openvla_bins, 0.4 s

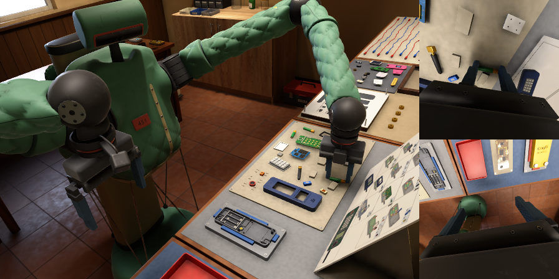R -171 113 594, 10 83 55, -57 50 -65, 110. L 377 108 944, 11 83 54, 88 17 -44, 44. Camera 659, -11 -83 -54

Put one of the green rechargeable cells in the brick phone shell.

128 128 128 128 128 128 255 125 114 118 128 128 128 92
